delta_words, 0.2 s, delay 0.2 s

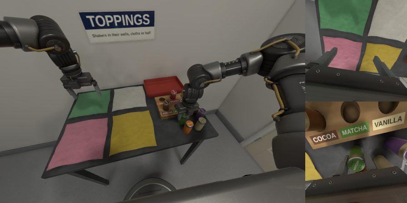R 187 513 363, 0 100 0, 97 0 23, 41. L -343 363 397, 0 100 0, 99 0 15, 110. Base. Head -9 46. Camera 568, 0 72 70, 100 0 0

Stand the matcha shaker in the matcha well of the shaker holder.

R left 3 up 51 away 24 tipaway 0 close 10 L right 0 B500500500
